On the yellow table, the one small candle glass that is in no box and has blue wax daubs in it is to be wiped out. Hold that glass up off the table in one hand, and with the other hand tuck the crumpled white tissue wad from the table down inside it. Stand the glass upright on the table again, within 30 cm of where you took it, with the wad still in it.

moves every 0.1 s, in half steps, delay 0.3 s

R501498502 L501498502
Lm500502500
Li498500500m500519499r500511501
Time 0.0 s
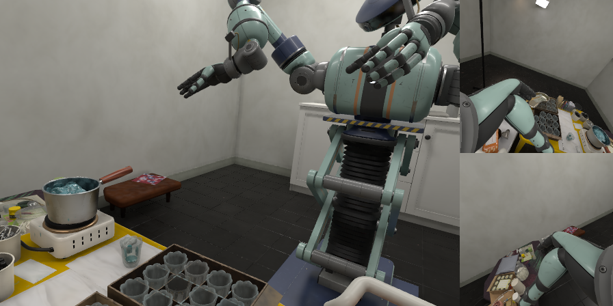C514 R468507472427561469462501592096t515488623i521606624m504606625r487607622e509428527 L558490385425564515513492599096t515512623i521394624m504394625r487393622e660497368

Li496500500m500544485r500542494
R501498504 Li495500500m502554462r502563467
Lm502539457r503549448
Li498500500m502516470r502521457
Lr501502478
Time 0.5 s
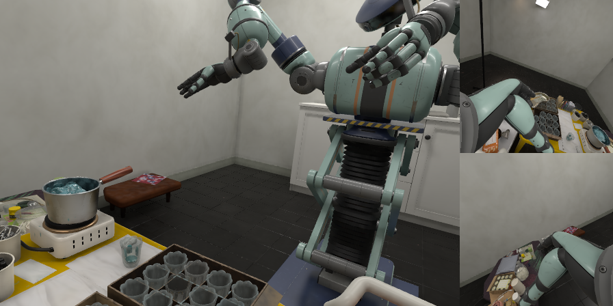C514 R468507472427561469462501592096t515488623i521606624m504606625r487607622e509428527 L558490385425564515513492599085t515512623i518395624m504430616r487425619e660497368

Lm500501494r500500492
Lm500500496r500500497
Rm500498500
Ri498500500m500481499r500489501
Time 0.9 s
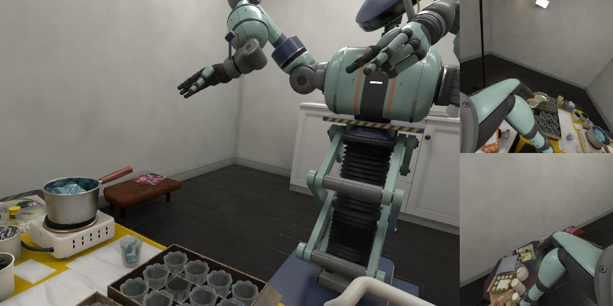C514 R468507473427561469462501592096t515488623i521606624m504606625r487607622e510428527 L558490385425564515513492599072t515512623i515395624m506456578r490460569e660497368

Ri496500500m500456485r500458494
Ri495500500m502446462r502437467
Rm502461457r503451448
Ri498500500m502484470r502480459
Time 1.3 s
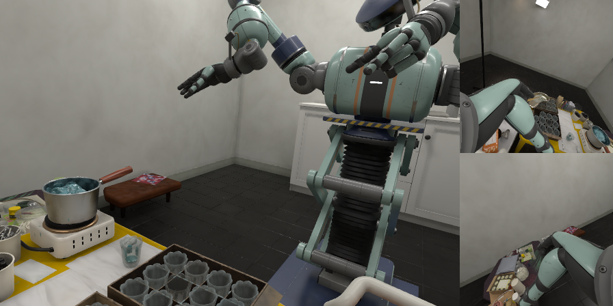C514 R468507473427561469462501592096t515488623i520606624m504593625r487598623e510428528 L558490385425564515513492599072t515512623i515394624m506456575r490460566e660497368

Rr501497481
Rm500499494r500499493
Ri500499500m500500496r500500495
R498500507496504501500t500503501i500496501e483514489 L500502503t500496501i500503501
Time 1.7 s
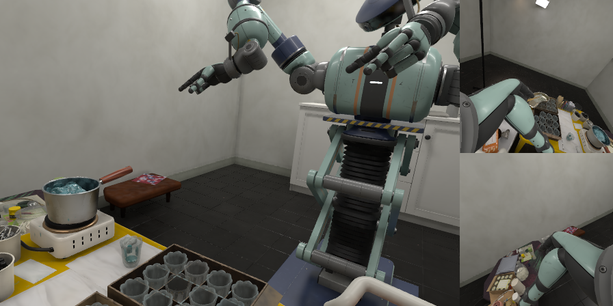C514 R468507473427561469462501592071t515488623i516605624m506544579r490540572e510428527 L558490385425564515513492599072t515512623i515394624m506456575r490460566e660497368

R492500515491508502500t500507501i500494501r500501498e476524499 L494506502498502501500t500493502i500507502
R479502528480518504500t500510501i500492501 L484514500498506501500t500491501i500509501
R468504545468528506500t500511500i500490500 L476522496500508500500t500490500i500510500
R460506555460536508500t500510500i500490500 L466534494499512498500t500489500i500510500
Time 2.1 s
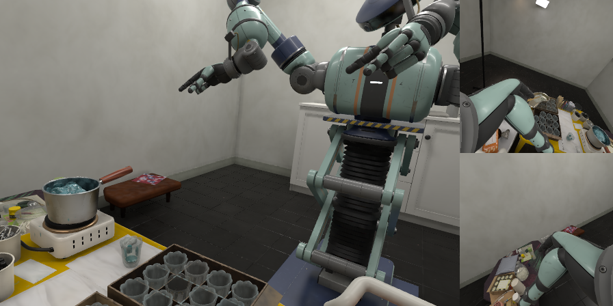C514 R468507473426560469463502593070t515488623i515603624m506544575r490540567e509429528 L558490385424564515513492599071t515511623i515395624m506456575r490460566e660497368

R455506561454540507500t500510500i500490500 L455544493497516500500t500490500i500510500
R453508563452542509500t500510500i500490500 L445550491496518501500t500490500i500510500
R456510563451544510500t500511500i500489500 L441556489497520500500t500489500i500510500
R459512560452544511500t500511500i500489500 L440560488498520501500t500490500i500510500
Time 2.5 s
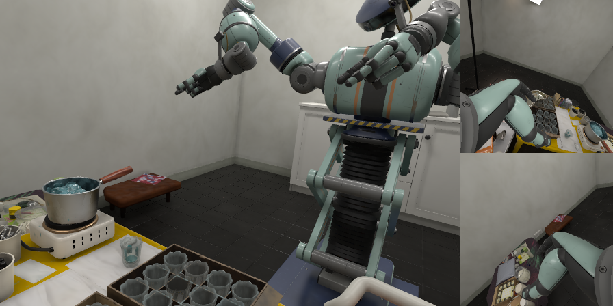C514 R461508481419551472480521596050t515502624i515591625m506544575r490540566e505435538 L553495384426564519519492598051t515498625i515408625m506456575r490460566e659501368

R462514558454544510500t500509500i500495500 L439560486497520503500t500491500i500505500
R468520553455544512500t500502500i500496500 L439560486496522501500t500498500i500505500e472528510
R473524549455544512500t500502500 L439560486497522500500t500498500e468524511
R479528544455544512500t500501500 L439558486498520501500e462524514
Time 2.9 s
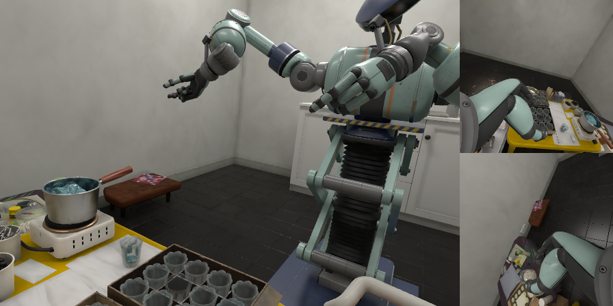C514 R450510495408535485508557582028t515516624i516576625m506544575r490540566e504445552 L539509381429564530535494594030t515484625i515423625m506456575r490460566e655509370

R484532540456544513500t500508499i500492499m500500498r500500498 L437558487498520501500t500492499i500508499m500500498r500499498e458520515
R487536534456544513500t499500500i499500500m500500499r500500501 L437560487496520501500t500499500i500501500m501500500r500500499
R490538529456546513500t500506499i500494499r500500499 L437558487496520501500t499500500m500500501
R494540524458546515500t500498500i500503500m500500501r500500501 L439558489497522500500t500502500m500500501r500500501
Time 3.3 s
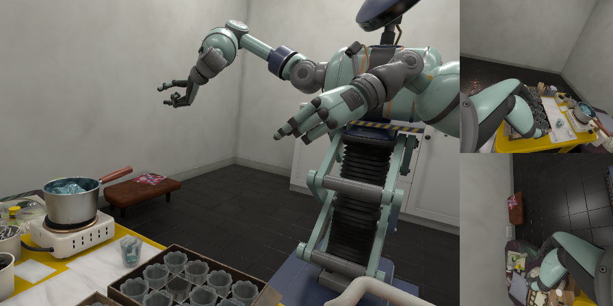C514 R445516505403525506525581553024t515519624i516573625m506544574r490540566e504453559 L526522378435565539549496587025t515481625i516426625m506456574r490460566e650514372

R497542518458546515500 L439558489497522500500i499499500
R500544513458546515500 L441556489497520500500
R505546509458548512500 L445550491498518501500
R507546502459548513500 L455542493497514503500
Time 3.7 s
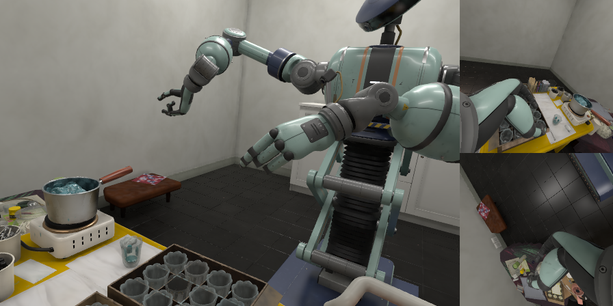C514 R442524512407521531527595516019t515523624i516571625m506544574r490540566e503459562 L512535376442566548562498578023t515479624i516427625m506456574r490460566e640516376

R509544495459548513500 L465532495496512501500
R512544490459548513500 L476522496497508500500
R516544484459548513500 L484512500500506500500
R518542477460548515500 L494506502
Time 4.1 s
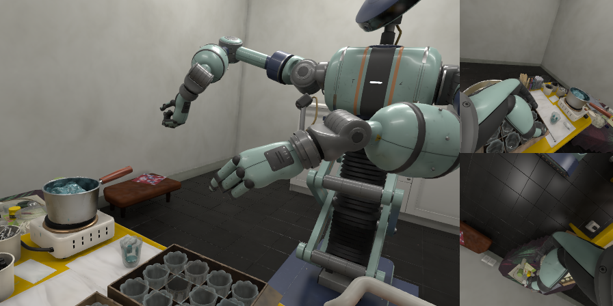C514 R443533513418524553518597483022t515521624i516573625m506544574r490540566e500467563 L502545374448566553571499570023t515480624i515427625m506456574r490460566e627518382

R520540471460550515500 L501500504
R520538465459550513500
R522536461459548513500
R524534454460550515500
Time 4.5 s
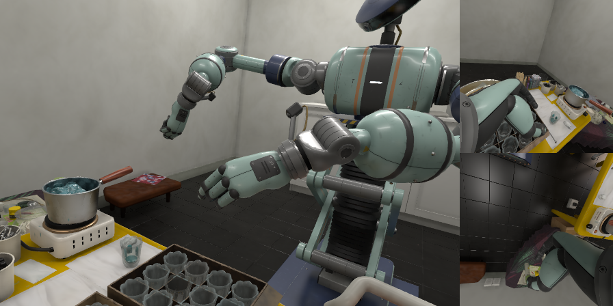C514 R447545509440537572493586450022t515521624i515573625m506544574r490540566e497476561 L498549373450567556575500567023t515480624i515427625m506456574r490460566e620518386

R524530448460550515500
R525526443461550512500
R525524437461550512500e487594453
R526522434460550515500e490592448
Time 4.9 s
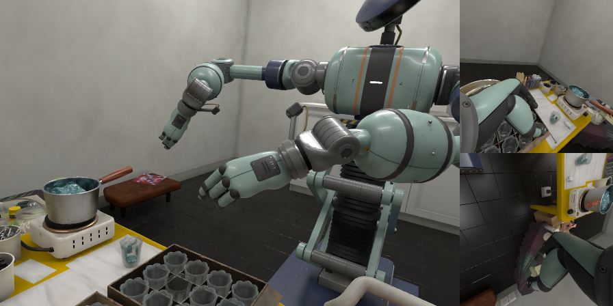C514 R452552501461551576467569436022t515521624i515573625m506544574r490540566e494488558 L498549373450567556574500567023t515480624i515427625m506456574r490460566e620518386

R525516430460548515500
R525514427459548513500
R524510423459548513500
R521506422458548512500
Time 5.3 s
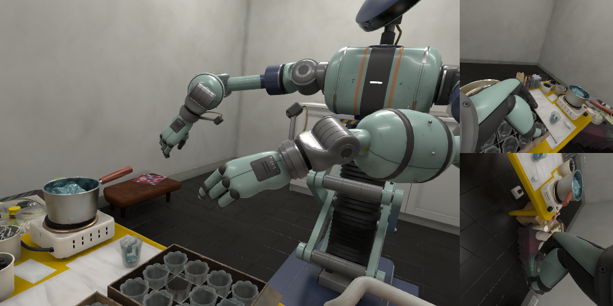C514 R459559485484572568434543439022t515521624i515573625m506544574r490540566e492503552 L498549372450567556574500567023t515480624i515427625m506456574r490460566e620518386

R520504421458548512500
R516502419458548512500
R513500419458548512500
R510498421456546513500
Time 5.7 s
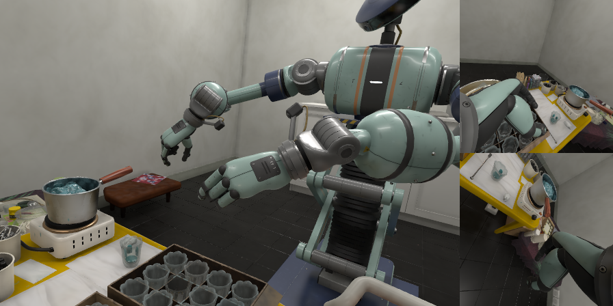C514 R463562469496586550414523454022t515521624i515573625m506544574r490540566e492518541 L498549372450567556574500567023t515480624i515427625m506456574r490460566e620518386

R507500424456546513500
R501500426455546512500
R493500430454544510500
R487504435452542511500e525538443
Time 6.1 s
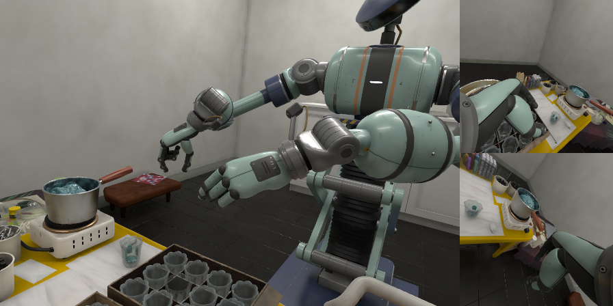C514 R466563448500598518401502487022t515521624i515573625m506544574r490540566e495531528 L498549372450567556574500567023t515480624i515427625m506456574r490460566e620518386

R480508441452542511500e526534450
R475512448454540510500
R473512455455538509500
R477512467464530507500e533534462
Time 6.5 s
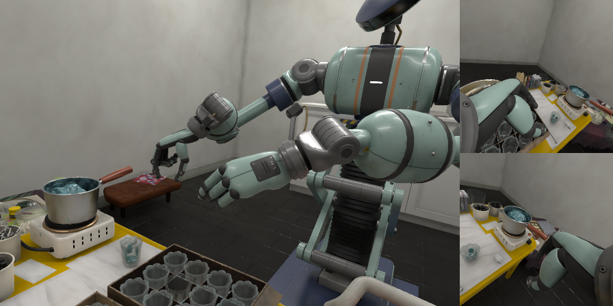C514 R464563434494599489401496516022t515521624i515573625m506544574r490540566e499540516 L498549373450567556574500567023t515480624i515427625m506456574r490460566e620518386

R483508480475520505500e526524468
R492504491487510503500
R497500497
hold
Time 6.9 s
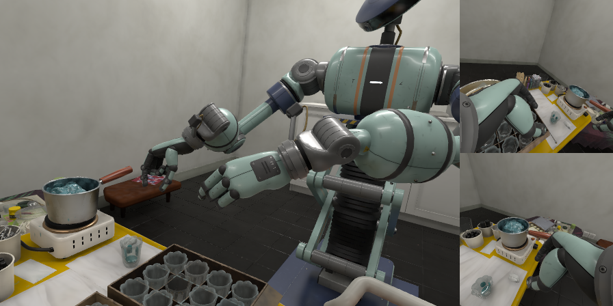C514 R458566422480590461410500545022t515521624i515573625m506544574r490540566e505547509 L498549372450567556574500567023t515480624i515427625m506456574r490460566e620518386

hold
hold
hold
R501496504
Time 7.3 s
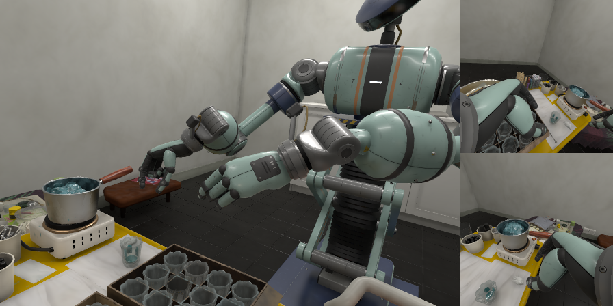C514 R457566421478588459412500547022t515521624i515573625m506544574r490540566e507549508 L498549372450567556574500567023t515480624i515427625m506456574r490460566e620518386

L505496506
R501496504
hold
hold
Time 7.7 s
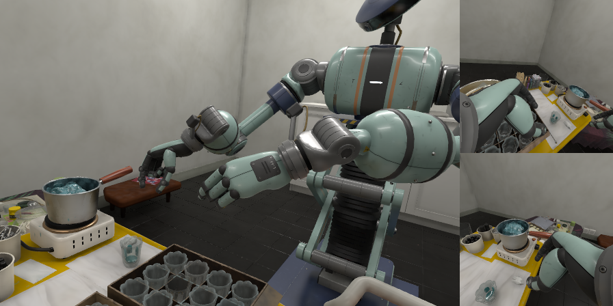C514 R457566421478588459412500547022t515521624i515573625m506544574r490540566e507548508 L498549373450567556574500567023t515480624i515427625m506456574r490460566e620518386

R501500502
R500508500
R497520497
R491540492498500501500
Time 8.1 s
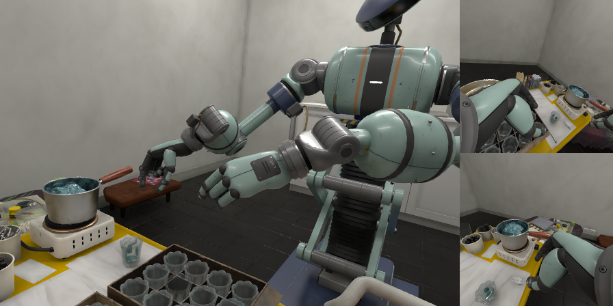C514 R457566421478588459412500547022t515521624i515573625m506544574r490540566e507548509 L498549373450567556574500567023t515480624i515427625m506456574r490460566e621518386

R484556487
R483566486 L504496505
R484566484
R487562482
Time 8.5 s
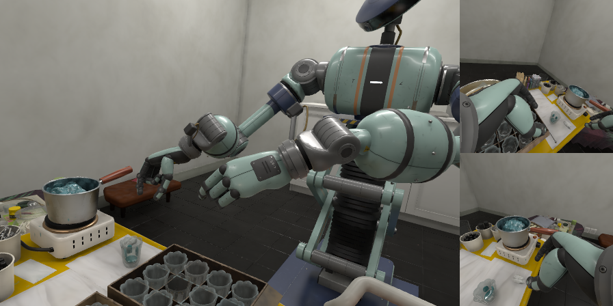C514 R455572420478588458412500547022t515521624i515573625m506544574r490540566e508550508 L498549373450567556574500567023t515480624i515427625m506456574r490460566e621518386

R490554482e510502463
R494540487e506500466
R495524494
R499512498
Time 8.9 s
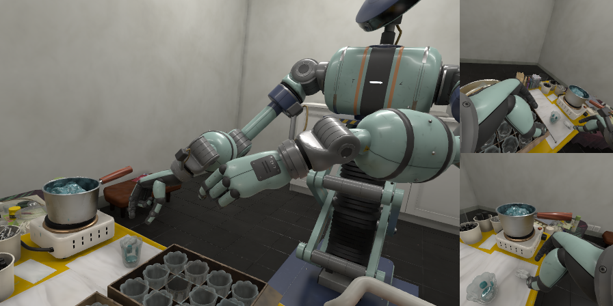C514 R452586416478588458412500547022t515521624i515573625m506544574r490540566e511552505 L498549373450567556574500567023t515480624i515427625m506456574r490460566e621518386

hold
R501498502
hold
R501498502t500501500
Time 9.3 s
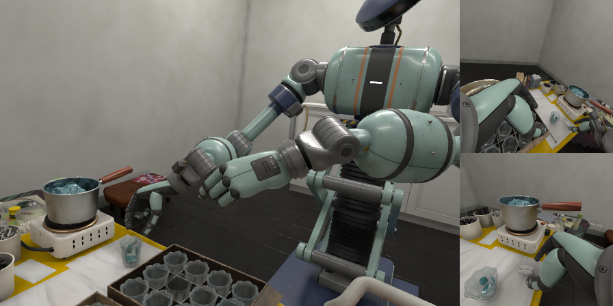C514 R451592414478588458412500547022t515521624i515573625m506544574r490540566e512553503 L498549373450567556574500567023t515480624i515427625m506456574r490460566e621518386

R500504500
R499510498t500505500i500496500m500500499r500500499
R497516497t500500501i500500501m500500501r501500500
R496518495t500502500i500498500m500500501r500500501
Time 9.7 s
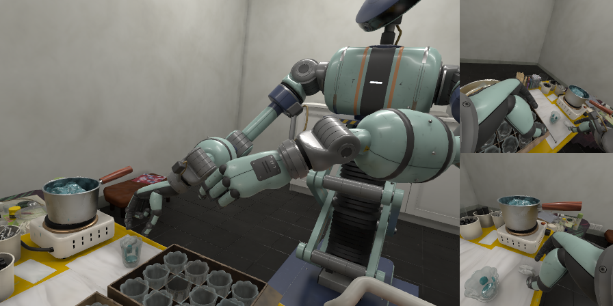C514 R451592414478588458412500547022t515521624i515573625m506544574r490540566e512553503 L498549373450567556574500567023t515480624i515427625m506456574r490460566e621518386

R497516497t500504500i500496500r500500501
R497512497501502502500
Rt500504500i499496500
R501500502500500500500t500504500i500496500
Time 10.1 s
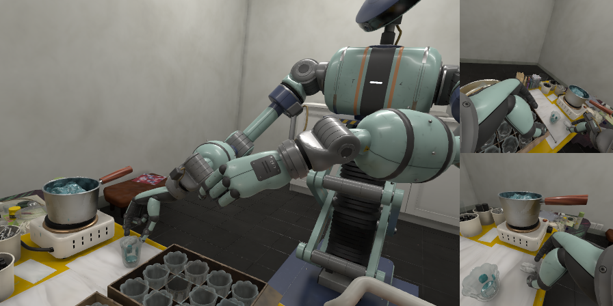C514 R450595413478588458412500547020t515523624i516572625m506543574r490540566e513553501 L498549373450567556574500567023t515480624i515427625m506456574r490460566e621518386

Ri500496500
Rt500504500i500495500
Rt500503500i500496500
Rt500504500i500495500
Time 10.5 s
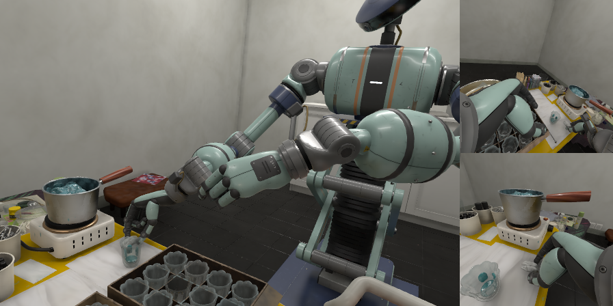C514 R449597412477588459412500547010t515529624i515566625m506543575r490540567e514553500 L498549373450567556574500567023t515480624i515427625m506456574r490460566e621518386

Rt499504500i500495500
Rt500504500i501495500
hold
R501496502t501505498i501494498m500500499r500500499
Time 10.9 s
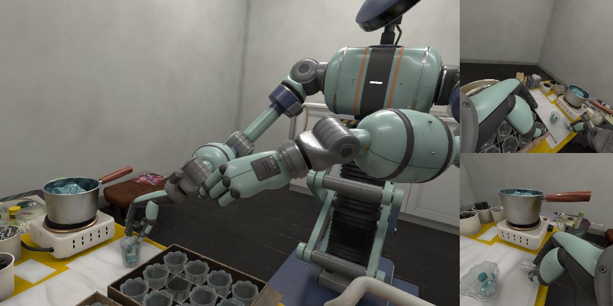C514 R449597412478588459412500547004t515533624i515561626m506544575r490540567e514553500 L498549373450567556574500567023t515480624i515427625m506456574r490460566e621518386

R501484502500498500500t501508497i501491497m500500497r500500497
R501468502499494498500t500507498
R503446503497488500500m500500497r500500497
R507428502494480499500m500500497r500500497e476482518
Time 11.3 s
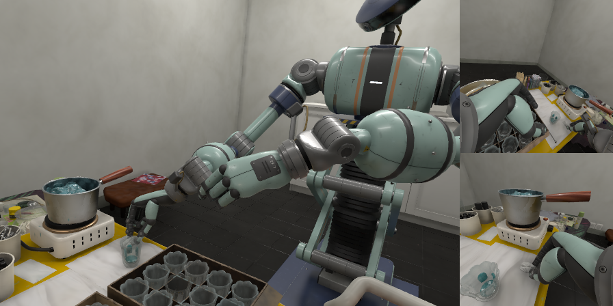C514 R449597412478588459412500547000t515536624i516557625m506544574r490540566e514553500 L498549373450567556574500567023t515480624i515427625m506456574r490460566e621518386

R517426496492472499500m500500497r500500497e474480522
R528436484492466499500m500500497r500500497
R538450476492464499500m500500497r500500497
R541460471490462498500m500500497r500501498
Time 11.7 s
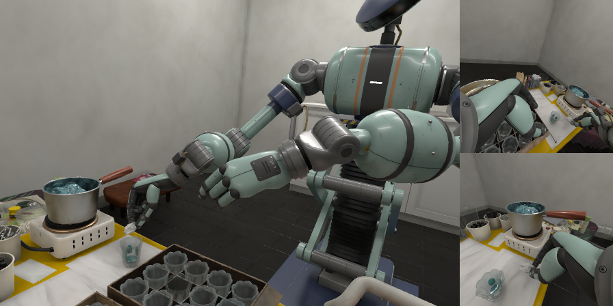C514 R450585412483587454407501537000t515537624i516555625m506544570r490540562e510551504 L498549373450567556574500567023t515480624i515427625m506456574r490460566e621518386

R542468470490462498500m500500497
R542470470489462499500r500501499
R542470470489464499500r500501499
R541470468490464498500
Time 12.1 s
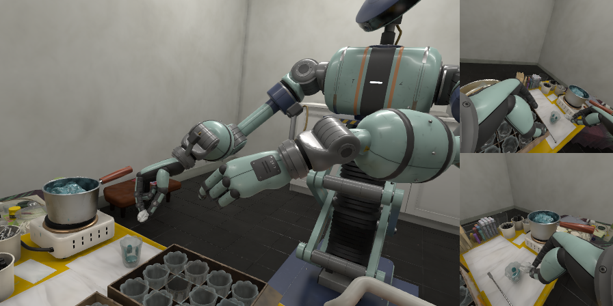C514 R457576407495584447401503514000t515537624i516555625m506544567r490541559e507549510 L498549373450567556574500567023t515480624i515427625m506456574r490460566e621518386

R541470468490462498500
R543470467490462498500e486482486
R543470467489462499500
R541470468489464499500
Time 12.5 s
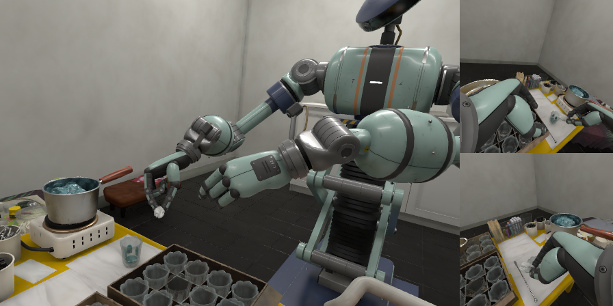C514 R468569398513580441401504484000t515537624i516555625m506544565r490542557e505547512 L498549373450567556574500567023t515480624i515427625m506456574r490460566e621518386

R541470468490464498500
R544472468492464499500
R540474469492466499500
R535476473492468499500
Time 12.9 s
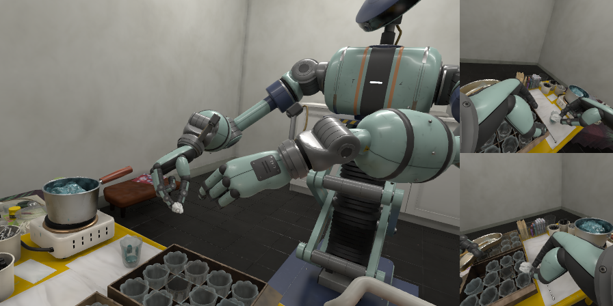C514 R477563391530575441410503457000t515538624i516554625m506544565r490542557e502543512 L498549373450567556574500567023t515480624i515427625m506456574r490460566e621518386

R526482481493476498500
R517486489496486498500
R510494497499494498500
hold
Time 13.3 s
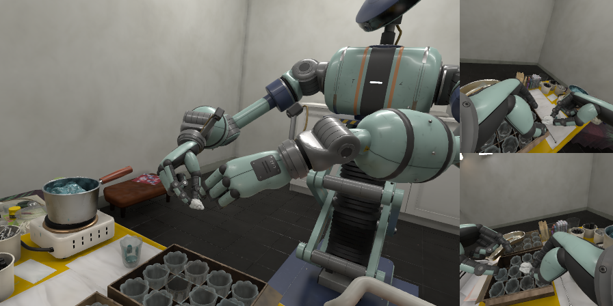C514 R485558385543572446421501439000t515538624i516554625m506544565r490542557e500540508 L498549373450567556574500567023t515480624i515427625m506456574r490460566e621518386

hold
hold
L499506508t500499500i500501500
L494516515t500495499i501505499m500500499r500500499
L490524519t500499500i500501500m499500500r500501500
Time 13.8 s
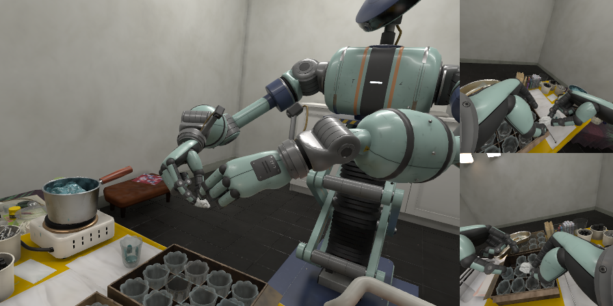C514 R487557383547571447425500433000t515538624i516554625m506544565r490542557e500540507 L498549373450567556574500567023t515480624i515427625m506456574r490460566e621518386

L488524520t500498500i500502500m499500500r500501500
R501498502 L491518518t500495499i500505499m500500498r500500498
L494512518t500500501i500501500m501500500r500499500
Lt500501501i500498501
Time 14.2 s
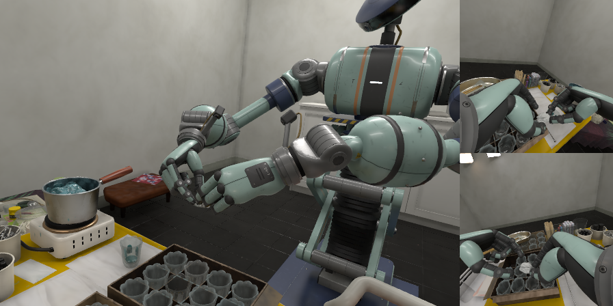C514 R487557383547571447425500434000t515538624i516554625m506544565r490542557e500540507 L496553375450567556574500567019t515477624i515429625m506457574r490460566e619520388

hold
Lt500501500
Lt500495500i500504500
Lt500494500i500507500
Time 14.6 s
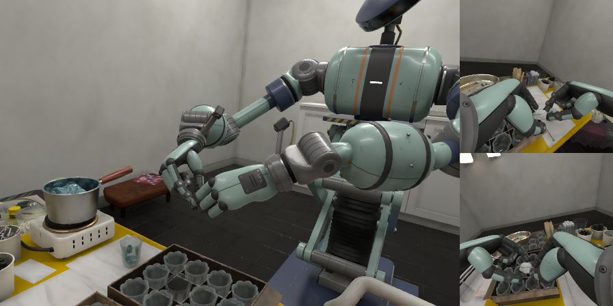C514 R487557383547571447425500434000t515538624i516554625m506544565r490542557e500540507 L494556377450567556574500567019t515477625i515429626m507457574r490459566e616521390

Lt500494500
Lt500494500i500507500
Lt500495500i500507500
Lt500495500i501507500
Lt500494499i501506499
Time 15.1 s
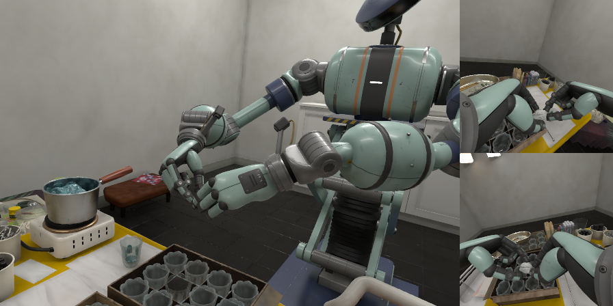C514 R487557383547571447425500434000t515538624i516554625m506544565r490542557e500540507 L494556377450567556574500567011t515471625i516435626m507457574r490459566e617521390

Li501506498
Lt500492498i501510497m500500498r500500498
Lm500500497r500500497
Lm500500497r500500497
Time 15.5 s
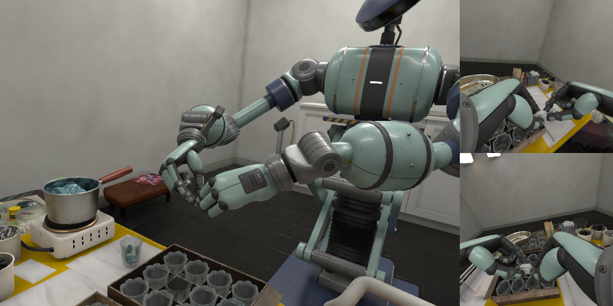C514 R487557383547571447425500434000t515538624i516554624m506544565r490542557e500540507 L494556377450567556574500567002t515466625i516441626m507457574r490459566e617521390

Lt501493498i501507498m500500497r500500497
Lm500500497r500500497
Lm500500497r500500497
Lt501493498i501507498m500500497r500499497
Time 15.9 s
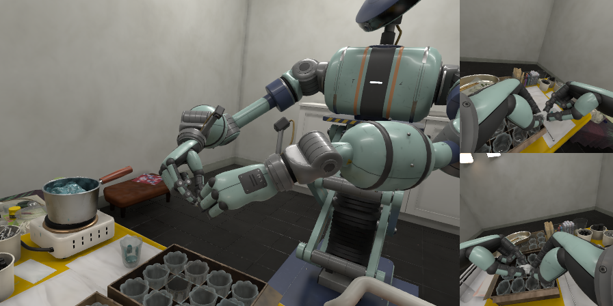C514 R487557383547571447425500434000t515538624i516554624m506544565r490542557e500540507 L494556377450567556574500567000t515464624i516446625m507457571r490459563e617521390

Lm500500497
Lr500499498
Rt501504499i500497499 Lt501492498m500499498
Rt501497500i500504500m500500502r500499503
Rt501490501i499512501m500499507r500498507
Rt501489501i499513501m500499506r500498508 Li501508498
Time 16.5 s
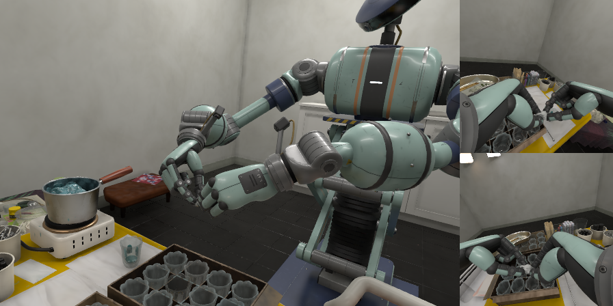C514 R487557383547571447425500434000t515538624i516554624m506544565r490542557e500540507 L494556377450567556574500567000t515463624i516446626m507456566r490458558e617521390

Rt500490500i499510500m500500502
Rt500493500m500500502r500500502
Rt500498500m500500502 Lt501492498i501509497
Rt500501500
